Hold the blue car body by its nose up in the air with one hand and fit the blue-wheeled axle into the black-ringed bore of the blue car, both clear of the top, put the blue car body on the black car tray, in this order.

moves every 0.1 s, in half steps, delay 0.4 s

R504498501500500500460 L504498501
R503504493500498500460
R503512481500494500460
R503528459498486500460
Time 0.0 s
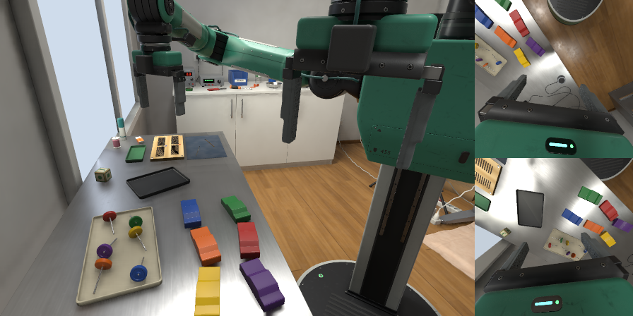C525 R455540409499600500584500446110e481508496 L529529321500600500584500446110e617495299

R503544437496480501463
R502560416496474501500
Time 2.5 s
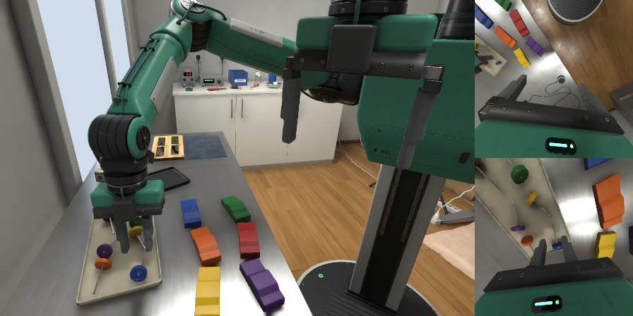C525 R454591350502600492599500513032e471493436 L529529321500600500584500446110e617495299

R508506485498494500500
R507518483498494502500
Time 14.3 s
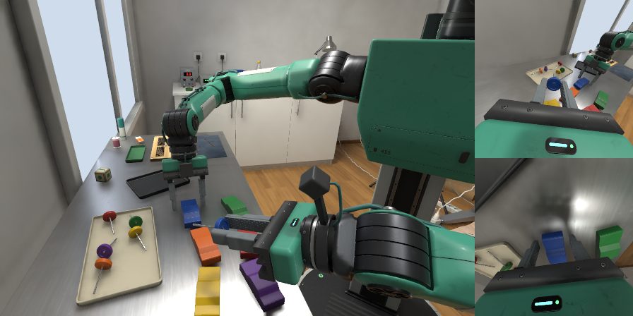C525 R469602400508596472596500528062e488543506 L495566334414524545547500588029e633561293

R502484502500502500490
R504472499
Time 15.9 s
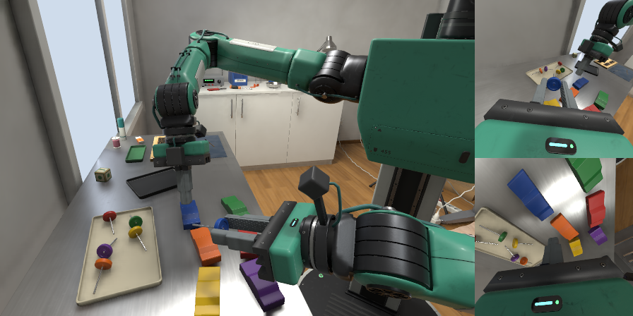C525 R473582375509594468598486487000e474509484 L494566334414524545547500588029e633561293

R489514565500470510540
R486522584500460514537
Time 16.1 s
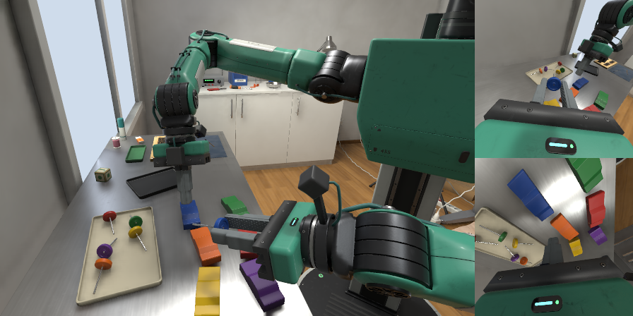C525 R473582375509594467598486488000e474509484 L494566334414524545547500588029e633561293

R484532586500456514500
R486534575500460514500
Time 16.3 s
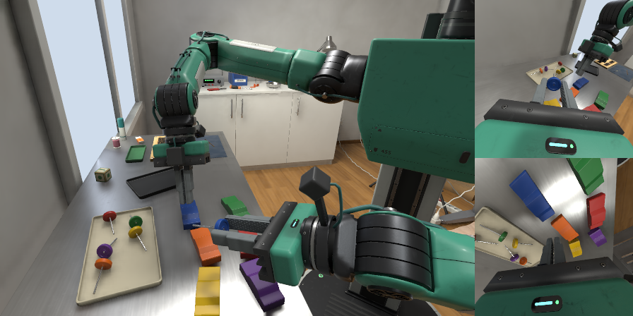C525 R473582377509594468599487491014e474510485 L495566333414524545547500588029e633561293

R493530552502472510500 L504498499
R497520529503486506500
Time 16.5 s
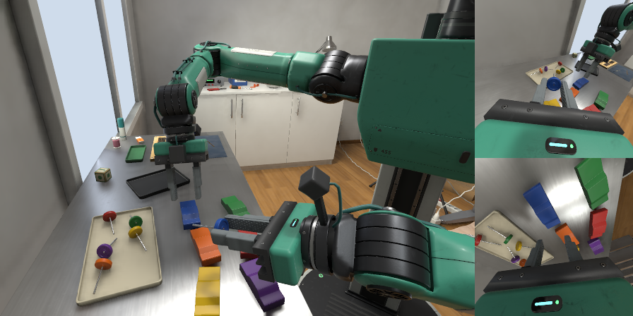C525 R471584384509595469600492503054e477518491 L494566334414524545547500588029e633561293

R500510512
R501502504500498502500
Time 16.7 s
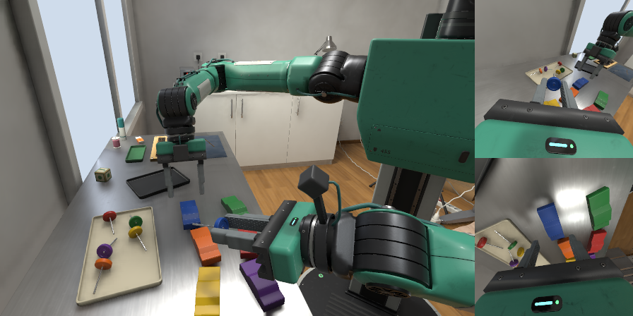C525 R469588393509595470598497519062e481532499 L494566334414524545547500588029e633561293

R502498502
R502498502500500500500
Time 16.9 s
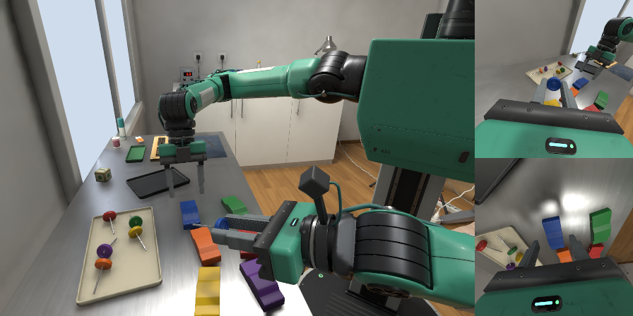C525 R469590397508595471597499526062e486541504 L494566334414524545547500588029e633561293

hold
R502510500
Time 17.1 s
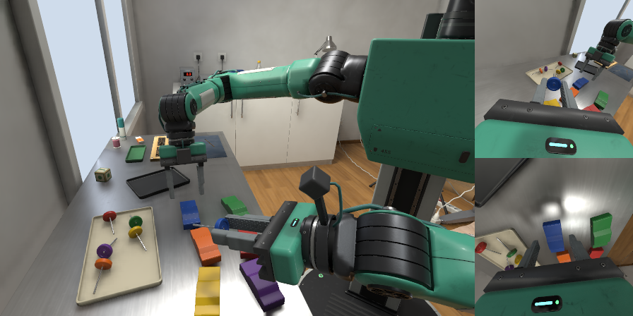C525 R468592398508596472596500528062e486542504 L495566334414524545547500588029e633561293

R502522502e496486499
R503536504e496486499
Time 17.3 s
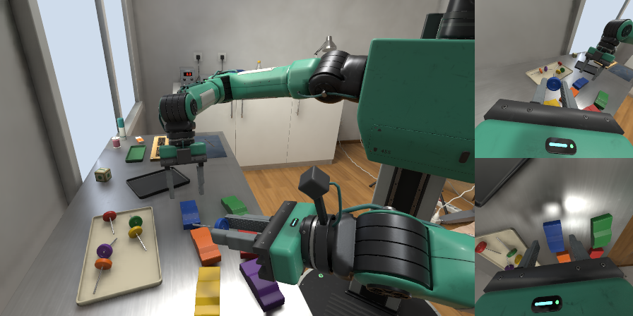C525 R468592399508596472596500528062e487543504 L494566334414524545547500588029e633561293

R503540504e498494500
R502532502e498498498
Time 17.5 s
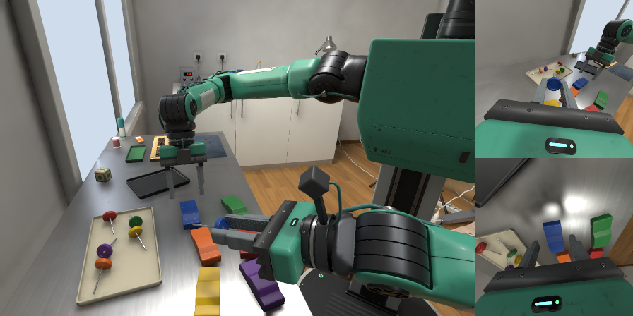C525 R468592399508596472596500528062e487542504 L494566334414524545547500588029e633561293

R502518500e495492497
R502508500500502500500e495492497
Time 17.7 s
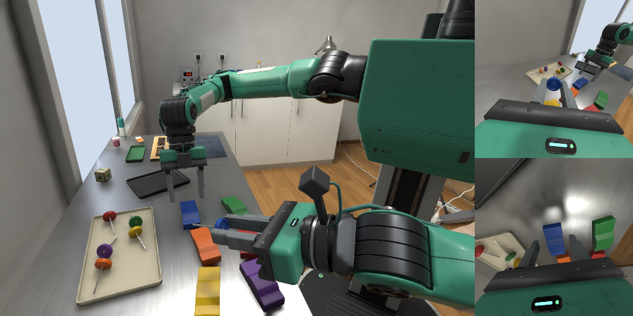C525 R468596399508596472596500528062e486542504 L494566334414524545547500588029e633561293

Re498496498
hold
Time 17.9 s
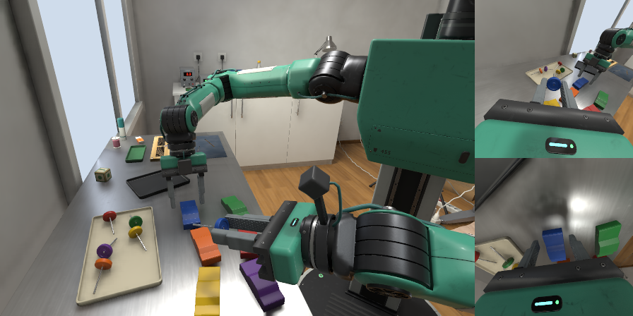C525 R468600399508596472596500528062e486541505 L495566334414524545547500588029e633561293

hold
R504496501500500500460
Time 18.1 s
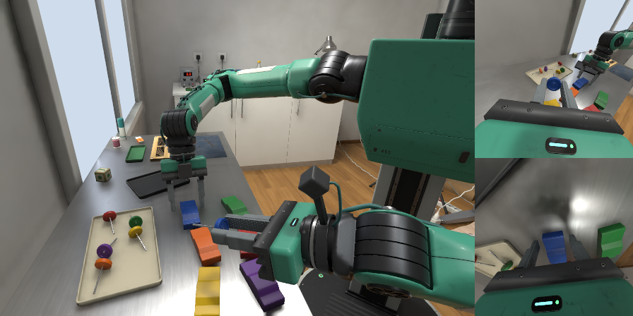C525 R468602399508596472596500528062e486541504 L494566334414524545547500588029e633561293

R504496501500500500460
R502498502500500500460
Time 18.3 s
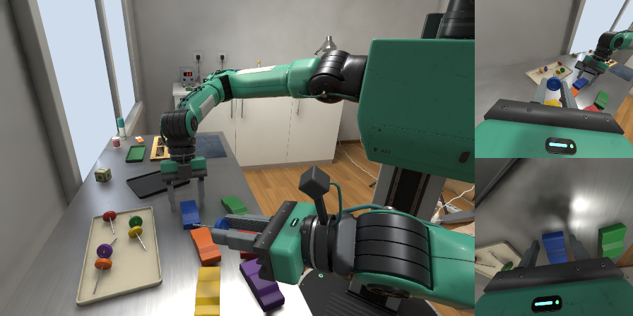C525 R468602399508596472596500527062e486541504 L495566334414524545547500588029e633561293

R502498502500500500490
R502498502500500500490
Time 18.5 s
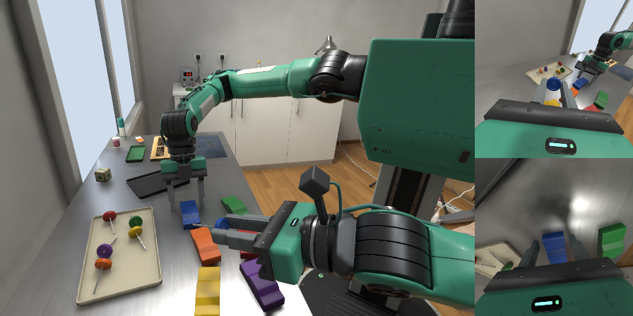C525 R468602399508596472596500527062e486541504 L495566334414524545547500588029e633561293

R502498502500500500490
hold
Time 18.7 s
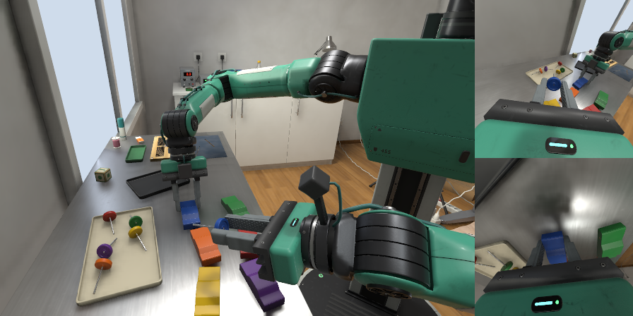C525 R468602399508596472596500527040e486541504 L495566334414524545547500588029e633561293

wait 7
R502488502
R504474501500502500500
R505454493500506498500
R507440481499512496500
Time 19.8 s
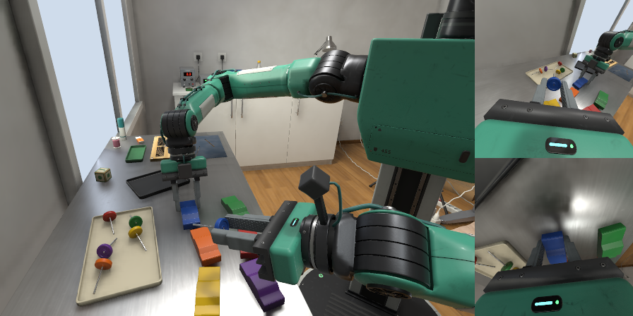C525 R468602399508596472596500527040e486541504 L495566334414524545547500588029e633561293

R511434456499522492500
R517438432498534490500
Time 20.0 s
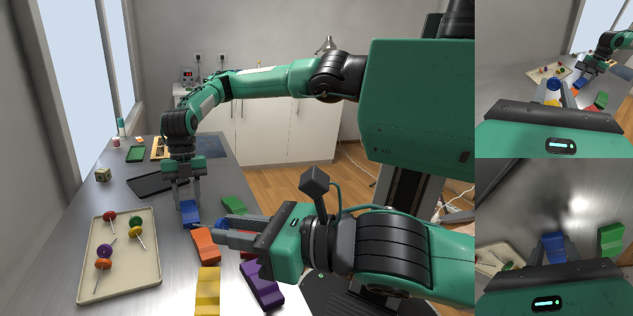C525 R468601399509596472596499527040e486542505 L494566334414524545547500588029e633561293

R523446407500544486500e445344414
R526454392499550484500e452332386
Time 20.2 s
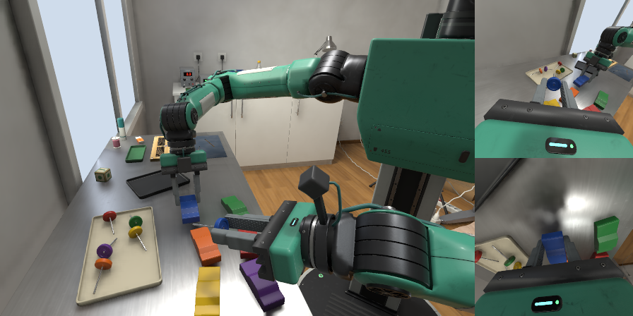C525 R469596398509596472597499524040e486542504 L494566334414524545547500588029e633561293

R531460381497554482500
R532460387497554482500
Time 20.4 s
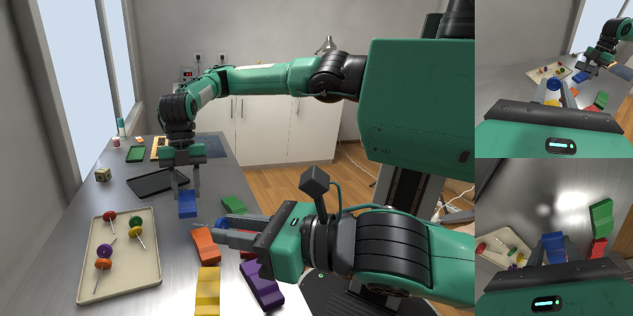C525 R470589392509595470599496515040e484537502 L495566334414524545547500588029e633561293

R537466405497548484500
R538470425498540488500
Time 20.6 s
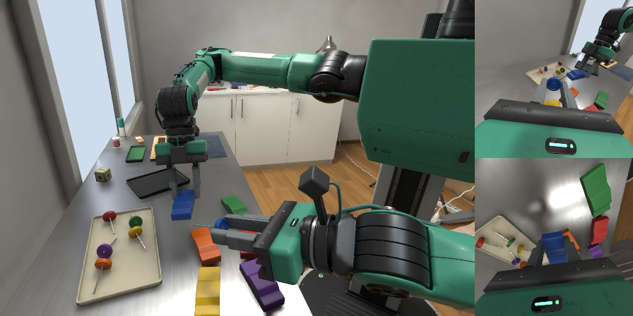C525 R471585385508595469600492503040e478522494 L494566334414524545547500588029e633561293

R534478450497528492500
R526486473497516494500
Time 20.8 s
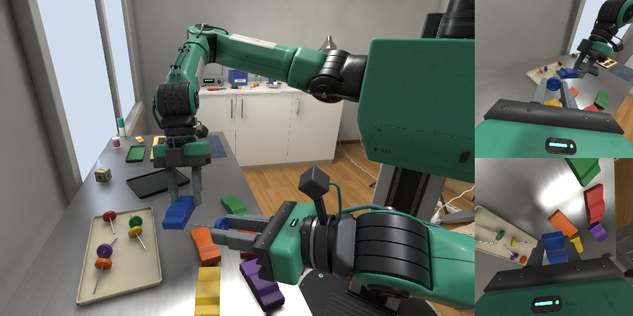C525 R474581370508594467597484480040e474505481 L494566334414524545547500588029e633561293

R517492491
R508496499
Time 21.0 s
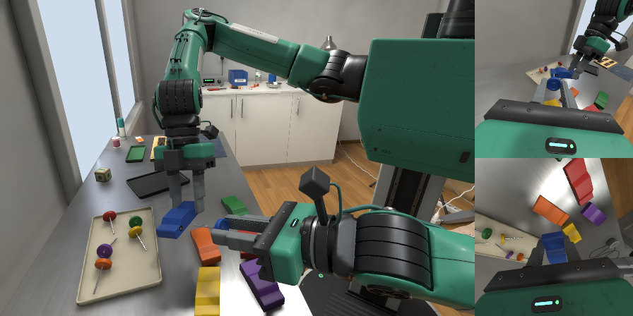C525 R478577360508593465591479464040e472496470 L495566334414524545547500588029e633561293

hold
hold
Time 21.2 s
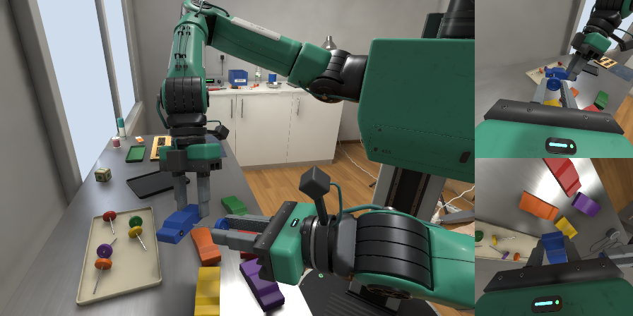C525 R481576355507593464587477456040e473491463 L495566334414524545547500588029e633561293

L502502500
L500506498
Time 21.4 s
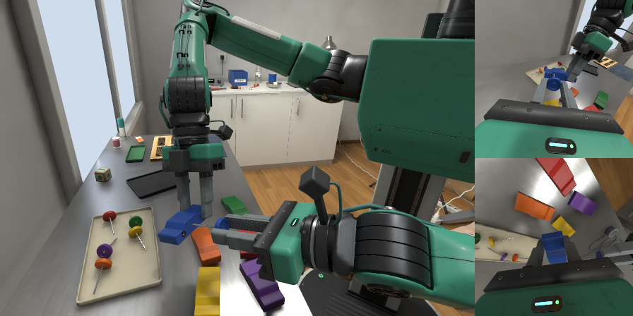C525 R482575355507593463586476455040e473490462 L495566334414524545547500588029e633561293

L498512498500498502500
L497514496
L498514498
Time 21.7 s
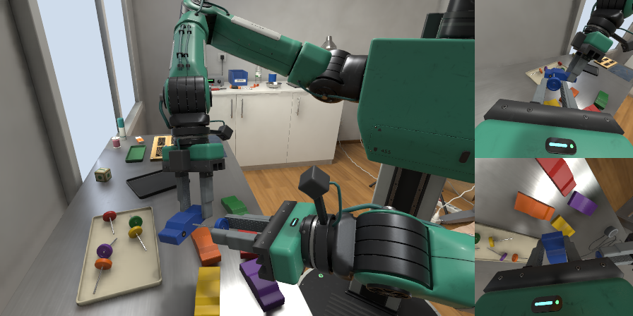C525 R482575355507593463586476455040e473490462 L494566334414524545547500588029e633561293

L500508498500498500500
hold
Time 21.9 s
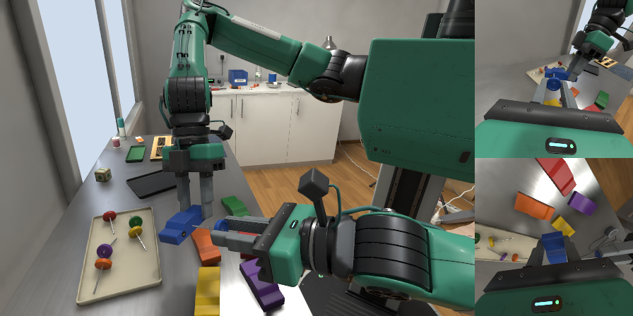C525 R482575355507593463586476455040e473490462 L494567333414524545547500588029e633562293

hold
L502498500
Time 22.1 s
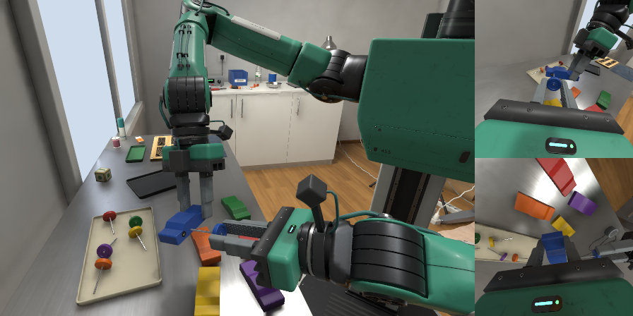C525 R482575355507593463586476455040e473490462 L494569333414524545546500589029e633563294

hold
hold
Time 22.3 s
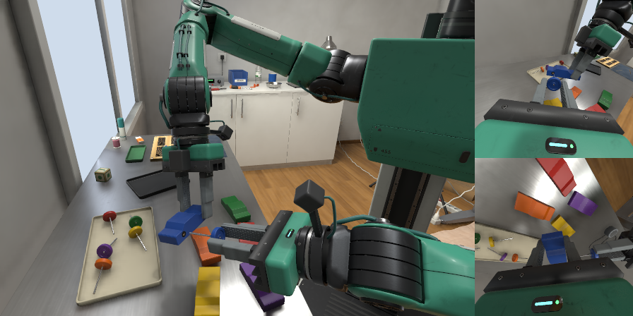C525 R482575355507593463586476455040e473490462 L493570333414524545546500589029e632564294

L500498502
L497500505
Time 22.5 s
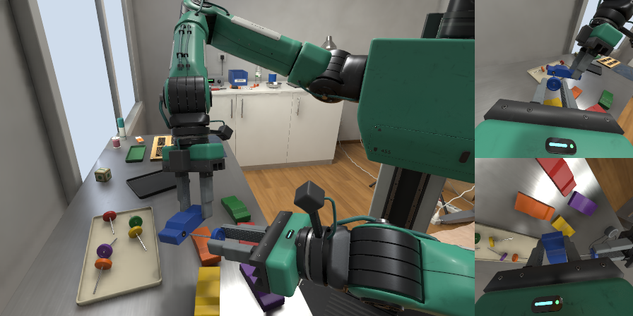C525 R482575355507593463586476455040e473490462 L493570333413524544545500589029e632564294

L493502505
L491502506498498500500
L491500508
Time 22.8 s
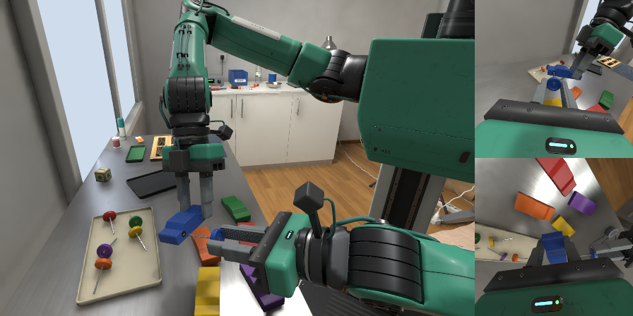C525 R482575355507593463586476455040e473490462 L493570333413524544545500589029e632564294

L491500508
L493500505
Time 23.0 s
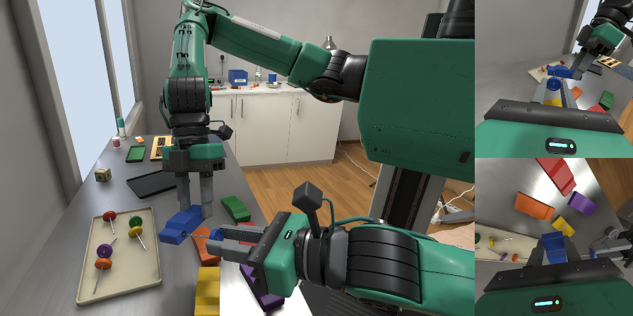C525 R482575355507593463586476455040e473490462 L492570333413524544545500589029e632564295

L495500505
hold
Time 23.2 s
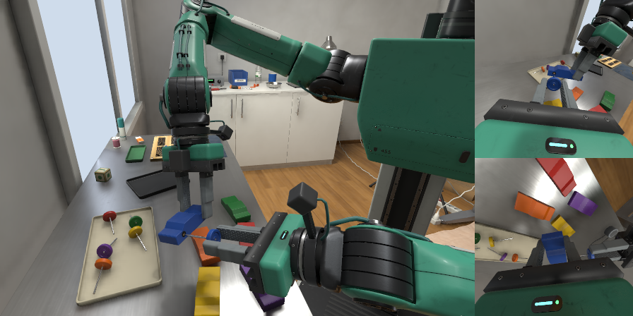C525 R482575355507593463586476455040e473490462 L491571333413524544545500589029e631564295

hold
hold
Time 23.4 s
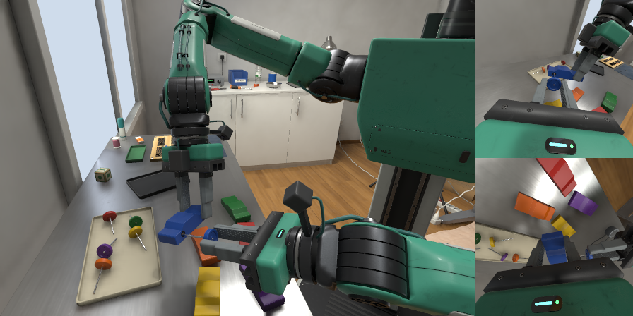C525 R481575355507593464586476455040e473490462 L490571334413524543544501590029e630563295

L507496503
L512494502
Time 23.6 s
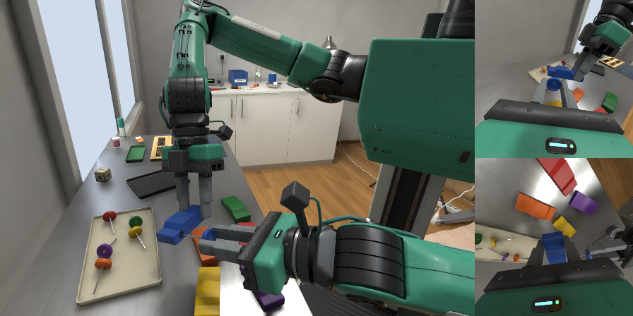C525 R481576355506593464586476454040e473490462 L490571334413524543545501590029e629564296

L512494500
hold
L500496502
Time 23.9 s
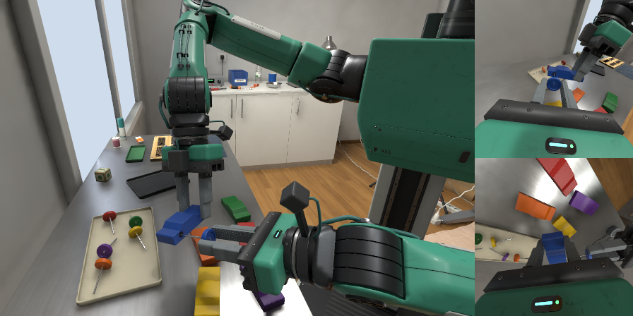C525 R481576355506593464586476454040e473490462 L489571334413524543544501590029e629564296

L495498505
L495500505
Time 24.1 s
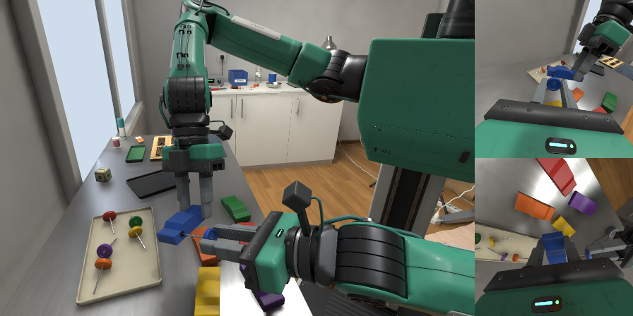C525 R482575355507593464586476455040e473490462 L490571334413524543544501590029e630563295

L495500505
hold
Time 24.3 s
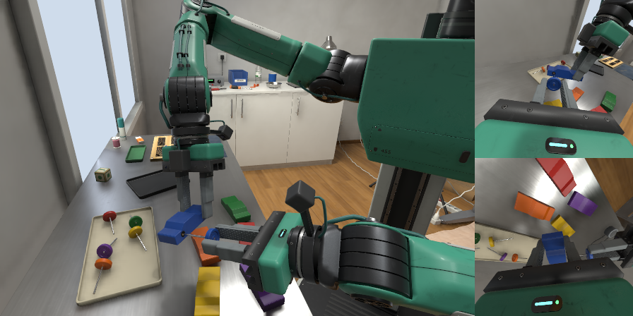C525 R482575355507593463586476455040e473490462 L491571334413524543545501590029e630563295

hold
hold
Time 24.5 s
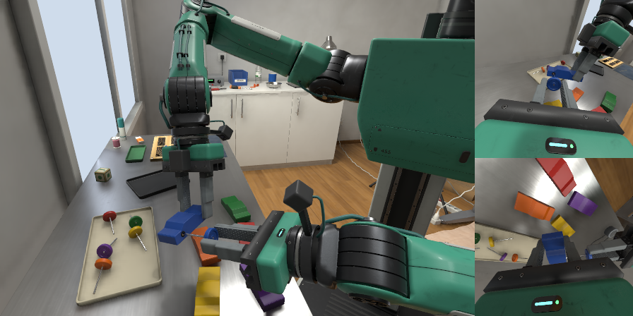C525 R482575355507593463586476455040e473490462 L490571334413524543545501590029e630563295

L497498505
L490500510
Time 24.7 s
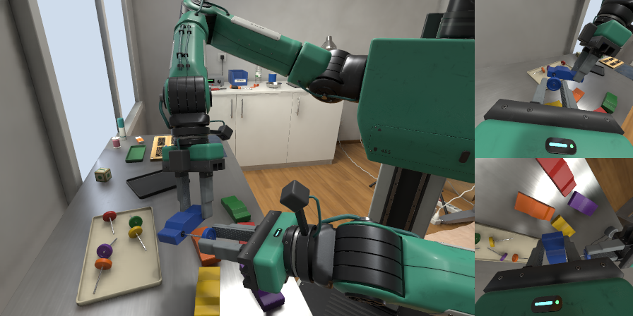C525 R482575355507593463586476455040e473490462 L489571334413524543544501590029e629563296

L480504514
L476506514
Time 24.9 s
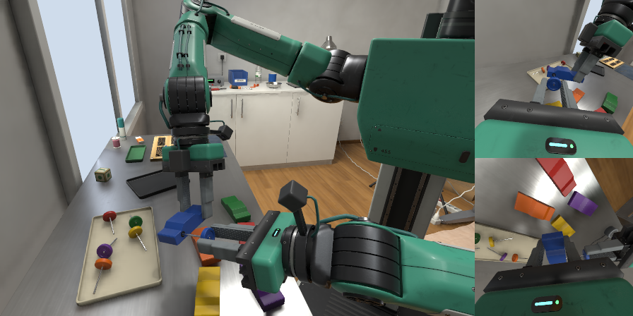C525 R482575355507593463586476455040e473490462 L489571335413524543545501590029e629563296

L471506519
L468506524
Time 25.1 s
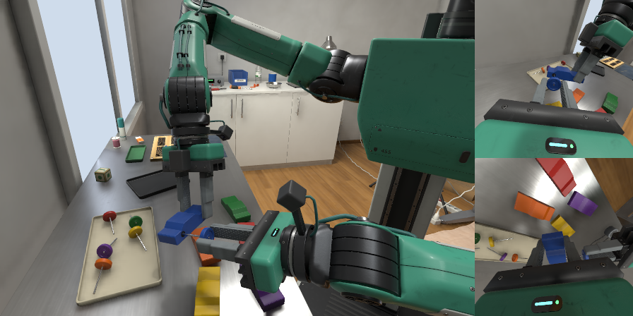C525 R482575355507593463586476455040e473490462 L488571335413524543545501590029e628563296

R513492494496494499500 L468506528
L474506527
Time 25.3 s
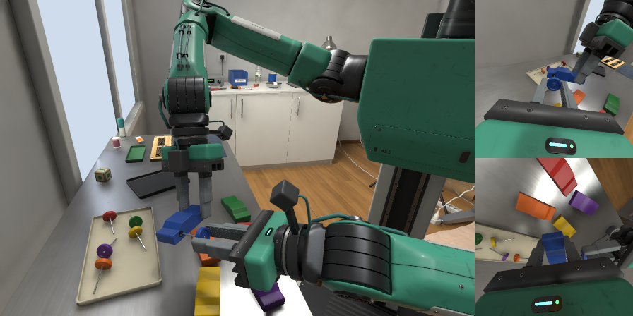C525 R481576355506593464585476454040e473490462 L486572336413524543545501590029e626564297

L483504517
L490502512
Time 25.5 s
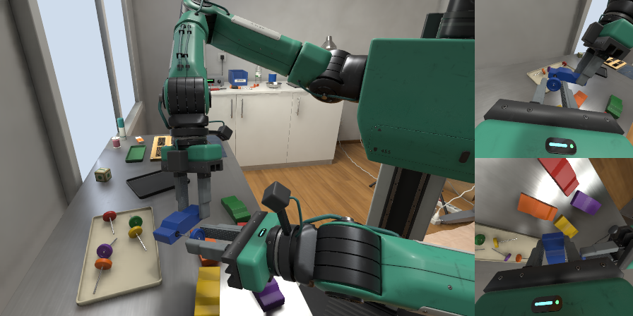C525 R481576356506593465585477452040e473490462 L484573336413524542544501590030e624564299

hold
R504496497 L501498506502502502500
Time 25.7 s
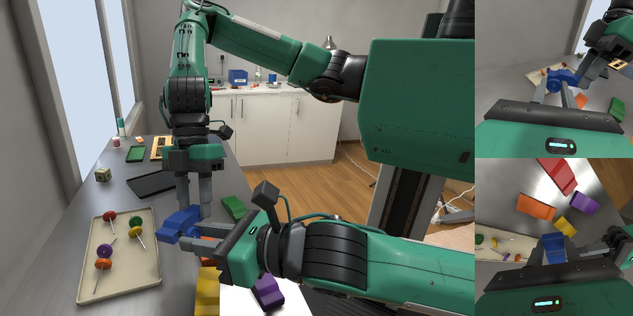C525 R481575355506593464585477453040e473490462 L482573338413524543544501590029e622564301

hold
hold
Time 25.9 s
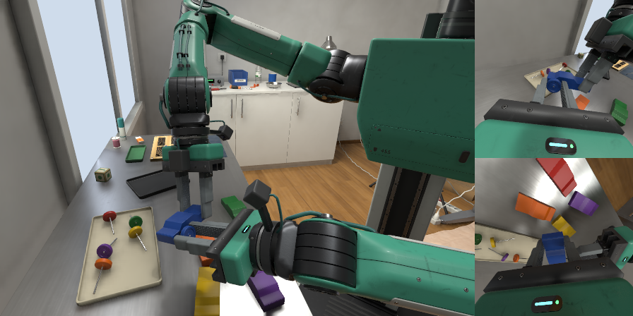C525 R482575355507593464586476454040e473490462 L479574339413524542544501590029e619564302

L503498506500502500510
hold
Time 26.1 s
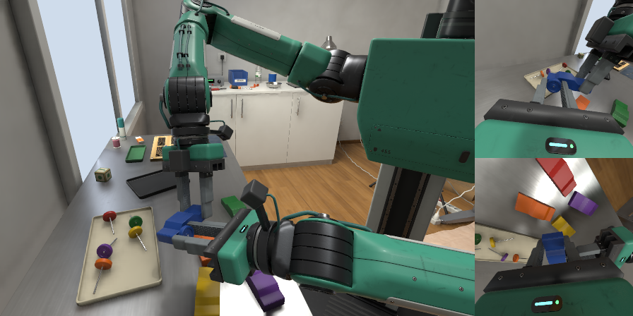C525 R482575355507593464586476455040e473490462 L479574339413524543544501590029e619565303

hold
hold
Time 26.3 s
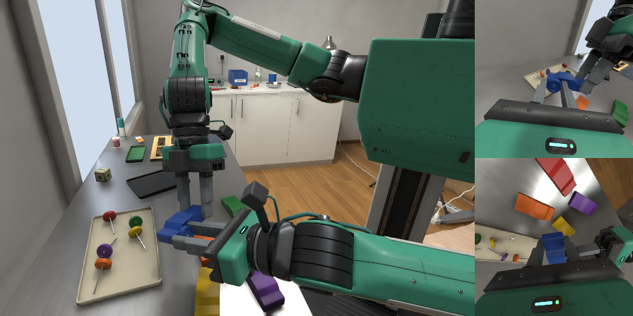C525 R482575355507593464586476455040e473490462 L478574339413523543544501590029e619565303

hold
L506498501500502500500
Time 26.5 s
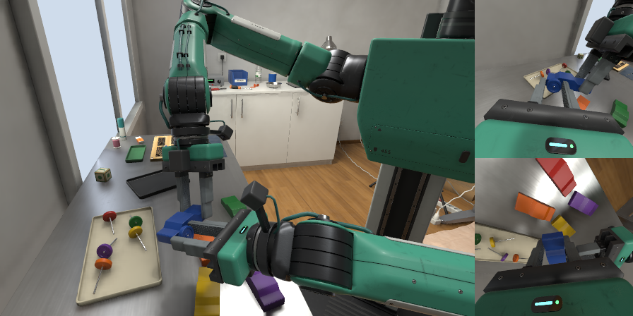C525 R482575355507593464586476455040e473490462 L478574339413523543544501590038e619565303

L508496501500504500500
L510496496502506500500
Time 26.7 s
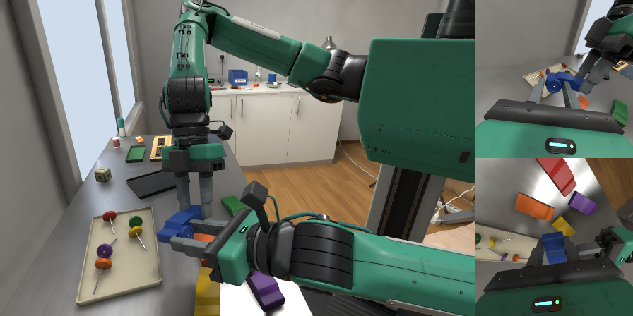C525 R482575355507593464586476455040e473490462 L479574340413523543545501589038e619566303

L510496496502506500500
L508498497
